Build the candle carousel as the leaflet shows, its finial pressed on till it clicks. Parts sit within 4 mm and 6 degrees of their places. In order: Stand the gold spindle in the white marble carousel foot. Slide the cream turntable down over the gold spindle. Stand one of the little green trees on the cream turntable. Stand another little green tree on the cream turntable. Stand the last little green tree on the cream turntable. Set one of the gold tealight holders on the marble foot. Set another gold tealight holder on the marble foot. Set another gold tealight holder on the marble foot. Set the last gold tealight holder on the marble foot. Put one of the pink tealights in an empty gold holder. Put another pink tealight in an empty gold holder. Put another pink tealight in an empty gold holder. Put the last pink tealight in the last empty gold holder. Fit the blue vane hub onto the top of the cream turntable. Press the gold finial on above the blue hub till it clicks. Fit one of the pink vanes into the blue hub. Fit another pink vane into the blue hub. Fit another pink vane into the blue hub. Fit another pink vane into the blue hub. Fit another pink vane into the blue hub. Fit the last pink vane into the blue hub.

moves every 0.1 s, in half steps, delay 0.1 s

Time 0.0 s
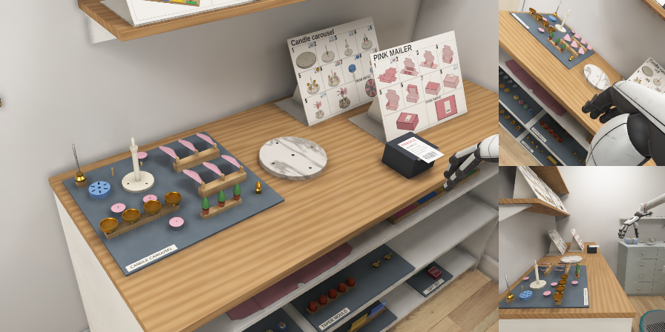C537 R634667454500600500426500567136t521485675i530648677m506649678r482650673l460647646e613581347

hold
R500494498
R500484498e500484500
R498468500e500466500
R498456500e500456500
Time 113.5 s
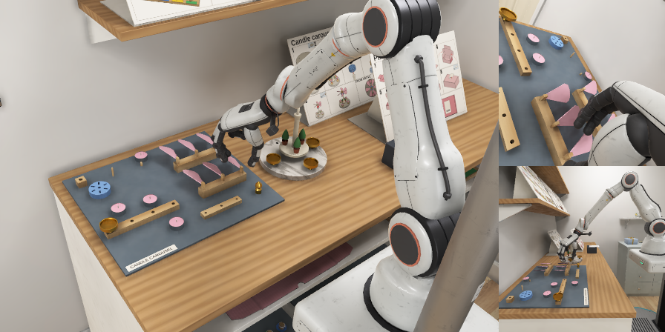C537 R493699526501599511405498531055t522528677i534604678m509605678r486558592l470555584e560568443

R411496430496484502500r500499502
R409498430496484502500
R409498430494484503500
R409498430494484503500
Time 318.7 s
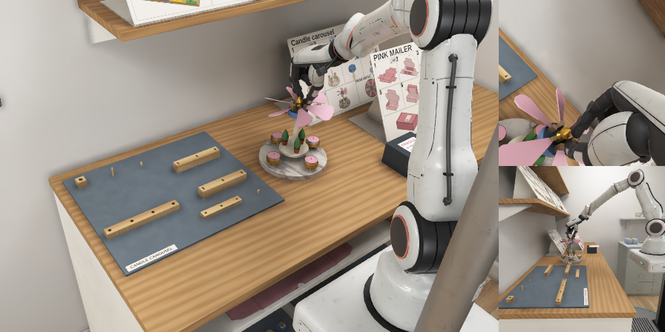C537 R546667564506598521434488574000t530554678i531585677m509562606r486557593l469555585e578562437

R502496498i499499500
R500480498
R498464500t499500500
R490470505
R485486510
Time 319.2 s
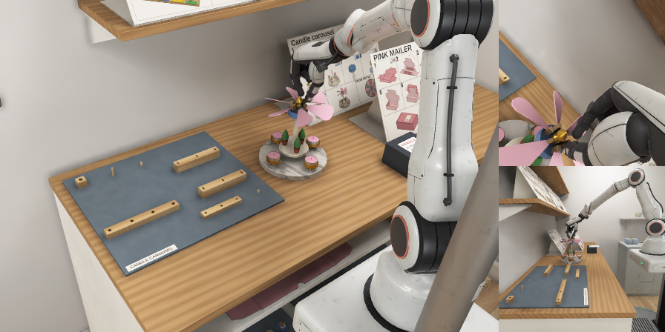C537 R546662565506598521434488574000t529554677i530584677m509562606r486557593l469555585e578561436

R485498508
R492500505
R498506500
R500514498
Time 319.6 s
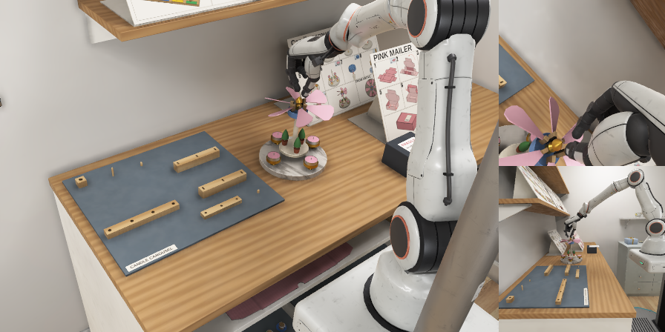C537 R543662566507598521434489574000t529554677i530584677m509562606r486557593l470555585e577562437

R500516498
R502512498
R502506498t500499500
R502500498t500498500
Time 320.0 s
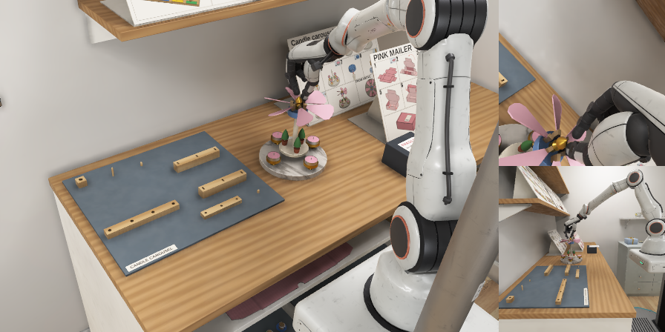C537 R543665567506598521434489574000t529555677i530584677m509562606r486557593l469555585e577563438

R500492498t500497500
R500486498
R500476498t501500500
R502472498t500502500
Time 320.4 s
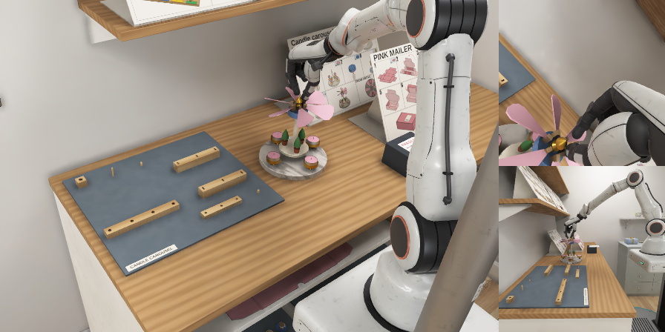C537 R543664567506598521434489574000t528552677i530584677m509562606r486557593l470555585e577562438

R502482498
Rt500502500
hold
hold
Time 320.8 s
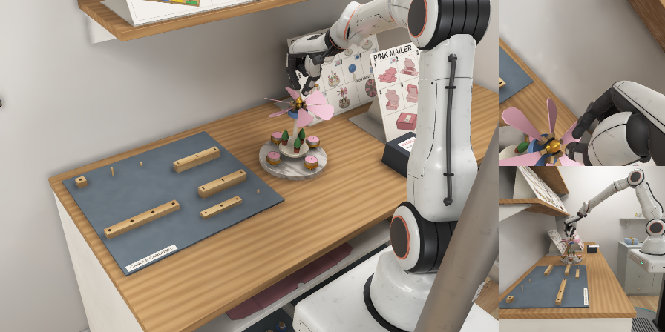C537 R543661567506598521434488574000t529554677i530584677m509562606r486557593l469555585e577562437

Rt502498499i500502500
Rt503498500i499502500
Rt502496501
Rt501493501i499502500
Rt502495501
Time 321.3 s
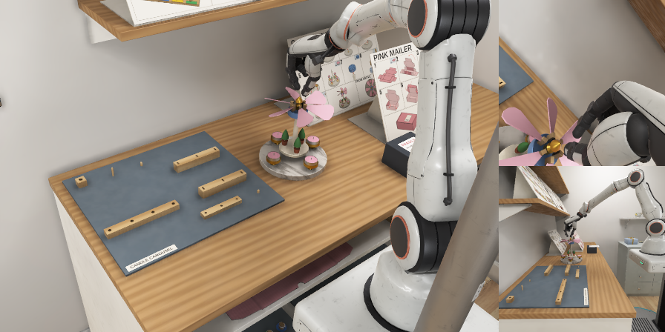C537 R543661567506598521434488574001t531551678i529586677m509562606r486557593l469555585e577562437

Rt502496500i500502500
Rt501495500i500502500
Ri500502500
Rt500495501i500502500
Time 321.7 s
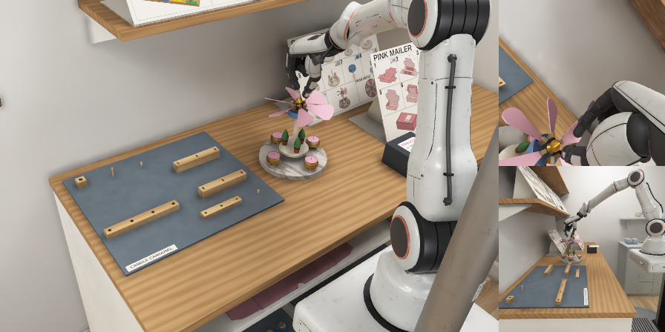C537 R543661567506598521434488574008t533546678i529588677m509562606r486557593l469555585e577562437

Rt500494501i500502500
Ri500502500
Ri500502500
R502494496t499497500i500502500
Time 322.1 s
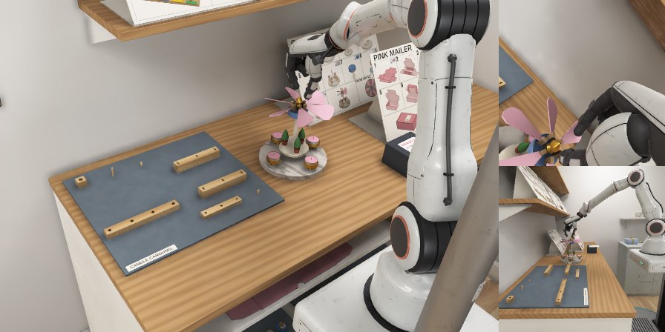C537 R543661567506598521434488574016t533539679i529591677m509562606r486557593l469555585e577562437

R505482487t499497500i500502500
R510466477i500502500
R515450466t500497500i500503500
R514440458t500497499
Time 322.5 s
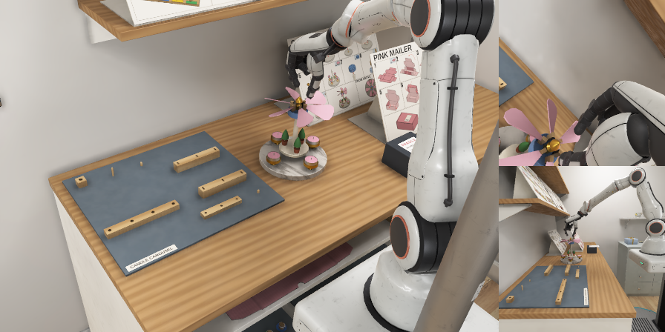C537 R544658564506598521434488574020t532536679i529593677m509562606r486557593l470555585e578560433

R513432450i500503500
R513430447t500496500i501503501
R511438447t499494500i500504500
R507454451i500503500
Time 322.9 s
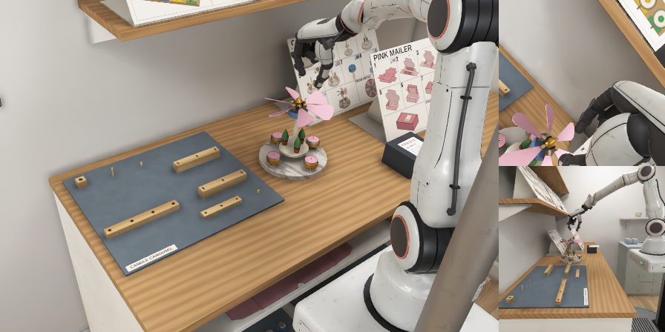C537 R547644555506597522434487574025t532533678i529597678m509562606r486557593l470555585e580556420

R506478457t499495500i500503500
R507494465t499495500i500504501
R504502478t499495500
Rt499496499i500503500
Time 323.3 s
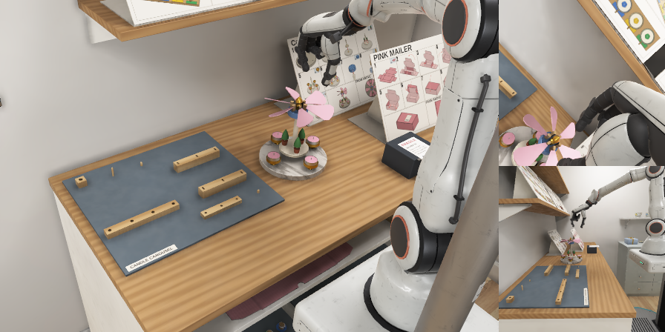C537 R548638545506597522434488574034t531526678i529601678m509562606r486557593l470555585e581554410

Rt500496500
R502500500500500500500t500496500i500502500
Rt500495499i501503500
Rt500497499
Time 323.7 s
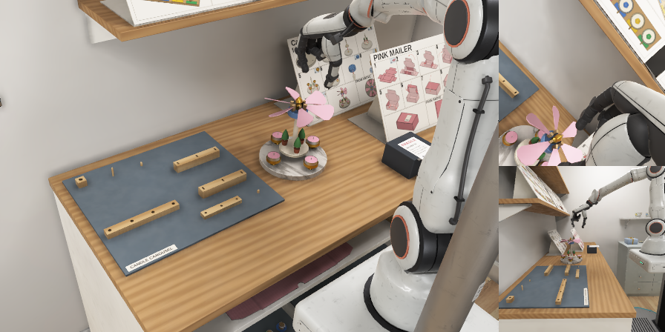C537 R548638544506597521434488574041t530520678i529604678m509562606r486557593l470555585e581554410

Rt499497499i500503500
Rt500499500i500503500
R500498498i500503500
Ri500503500
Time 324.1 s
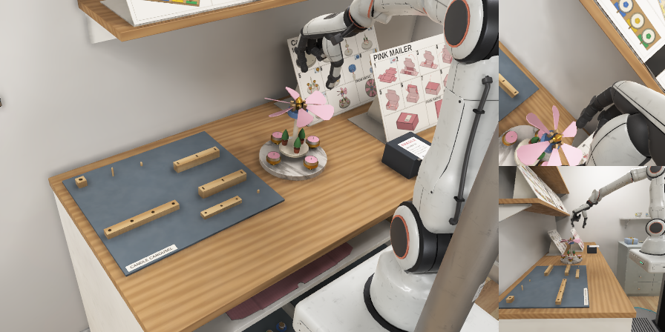C537 R548638544506597521434488574047t530517677i530609678m509562606r486557593l470555585e581554410

Ri500503500
Ri500503500
Ri500503500
Ri500503500
